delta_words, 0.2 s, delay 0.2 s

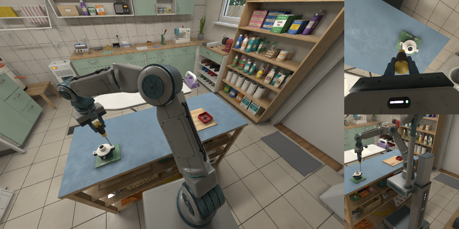R -366 449 369, -3 100 1, -62 -1 -79, 31. Base. Head -18 44. Camera 709, 0 70 72, 100 0 0

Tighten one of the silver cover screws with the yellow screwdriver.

R left 1 tipaway 1 ccw 53 tipleft 1 close 9 B500500500
